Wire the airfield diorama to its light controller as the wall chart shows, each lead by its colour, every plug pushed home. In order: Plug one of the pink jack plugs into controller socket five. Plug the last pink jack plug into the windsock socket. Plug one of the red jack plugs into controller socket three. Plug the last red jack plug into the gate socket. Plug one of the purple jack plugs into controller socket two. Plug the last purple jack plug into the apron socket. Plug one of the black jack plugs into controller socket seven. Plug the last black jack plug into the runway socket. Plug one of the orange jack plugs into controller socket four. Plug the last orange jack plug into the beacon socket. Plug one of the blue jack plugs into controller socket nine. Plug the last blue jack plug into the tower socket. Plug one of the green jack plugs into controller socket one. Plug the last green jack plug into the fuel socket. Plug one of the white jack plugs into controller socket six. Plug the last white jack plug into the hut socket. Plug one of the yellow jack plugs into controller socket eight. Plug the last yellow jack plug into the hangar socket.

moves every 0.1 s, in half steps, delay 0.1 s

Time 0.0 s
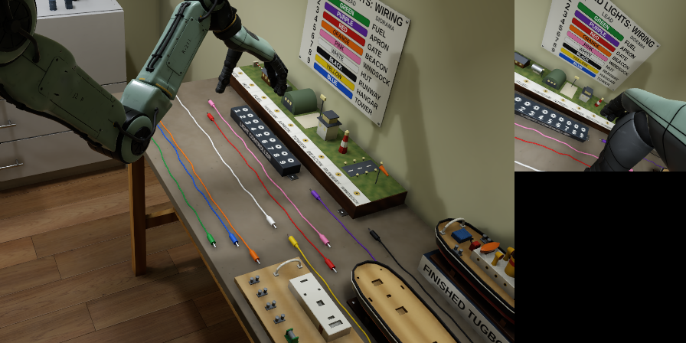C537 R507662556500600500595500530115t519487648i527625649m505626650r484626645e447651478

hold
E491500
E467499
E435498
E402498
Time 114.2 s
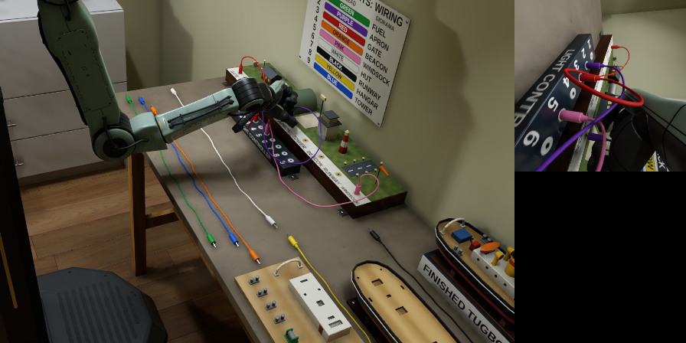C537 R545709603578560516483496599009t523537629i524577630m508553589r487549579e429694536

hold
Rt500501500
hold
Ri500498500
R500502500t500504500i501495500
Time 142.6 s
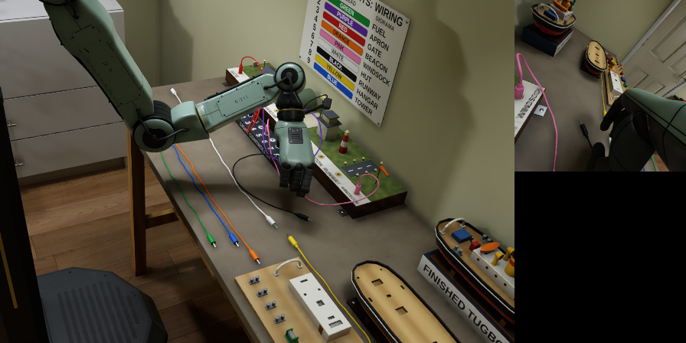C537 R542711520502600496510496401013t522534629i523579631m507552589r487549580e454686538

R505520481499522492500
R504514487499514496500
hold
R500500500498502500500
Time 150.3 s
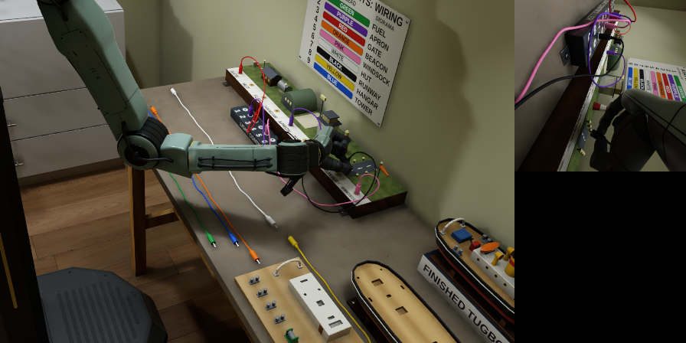C537 R577707549587546518484493598000t522543628i527566630m508554576r487552568e450688522

R498510502
R498510500498500502500
R500510500
R500508500
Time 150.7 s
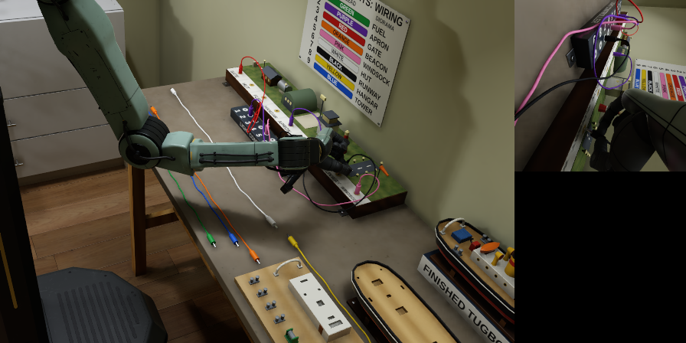C537 R577709549586549515484499599000t522543628i527566630m508554576r487552568e451687523

R498506500
R496504499
R494506497t506516493
R495506495
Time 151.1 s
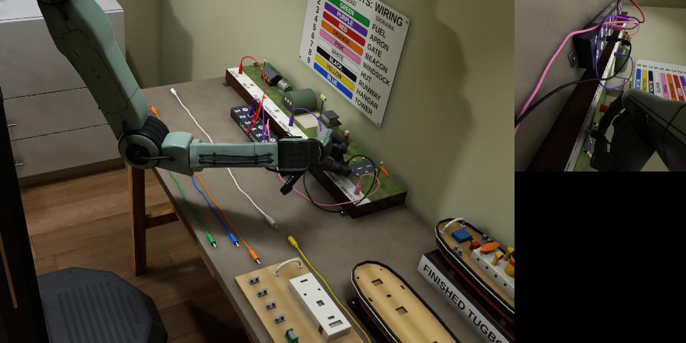C537 R576710549586549515484499599000t521543628i527566630m508554576r487552568e450688523

R495506495
R492506497
R490506500
R488506502
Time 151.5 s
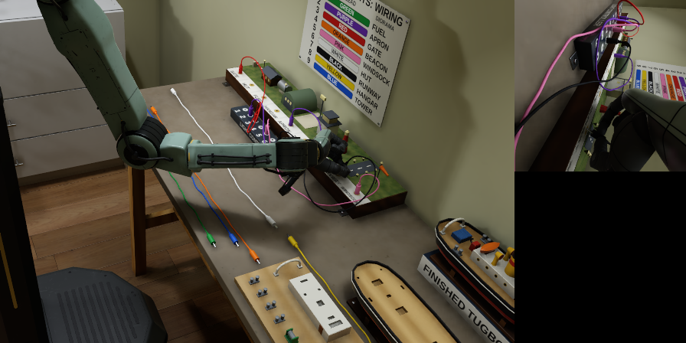C537 R575710548586549515484499599000t522543628i527566630m508554576r487552568e450688523

R486508502
R488506498
R488508496
hold
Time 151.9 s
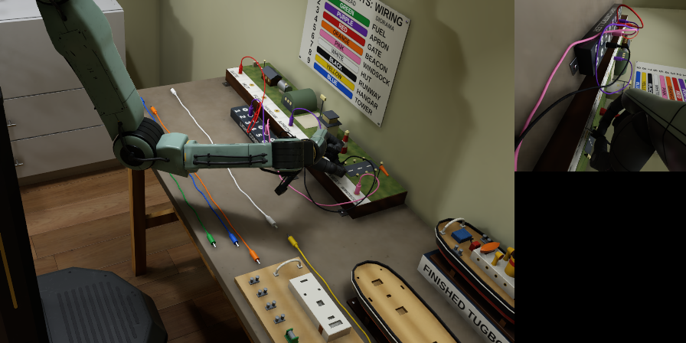C537 R573710548586549515484499599000t522543628i527566630m508554576r487552568e447689523

hold
hold
R500496500
R500488500
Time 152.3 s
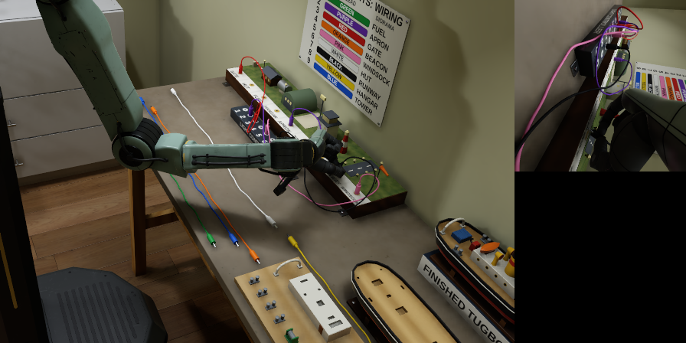C537 R572710548586549515484499599000t522543628i527566630m508554576r487552568e447689523

R500482500
R500480500
R500486500
R500494500
